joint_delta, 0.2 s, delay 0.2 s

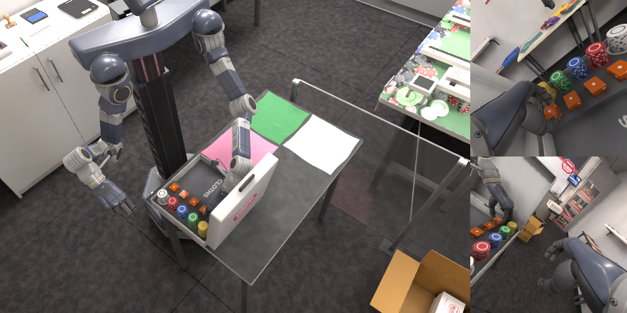R joints 85 25 -36 114 56 -92 -34, 404 -403 182, 25 5 -97, 95 17 26, 45, tips 15 16 125, 24 77 126, 7 77 126, -10 40 66, -21 39 59. L joints -8 54 -46 46 69 -56 -50, 555 -148 51, 2 -15 -99, -20 97 -15, 25, tips 15 -25 124, 24 -65 126, 6 -66 125, -11 -43 56, -22 -42 51. Torso joints 595. Base. Camera 1118 -474 1284, -48 37 -80, 63 78 -2

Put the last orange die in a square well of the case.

R500500500499500500500501t500500500i500500500m500500500r500500500l500500500 L496498501493501504494485t501485496i499508498m500506498r500500500l501500500 B500500500
